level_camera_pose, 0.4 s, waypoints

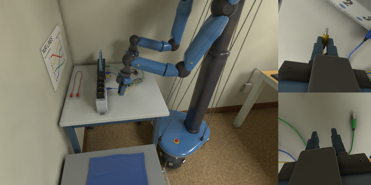R -46 670 1240, -13 96 26, 90 0 45, 33. L -92 672 849, -21 97 -13, -50 1 87, 13. Base. Camera 745, 2 62 79, 100 -3 0
R488668560487596526590500545033 L477668462479597487450501587013 B500500500

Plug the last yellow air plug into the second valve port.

R504671559498596529600500506033 L468673459475597495483500598000
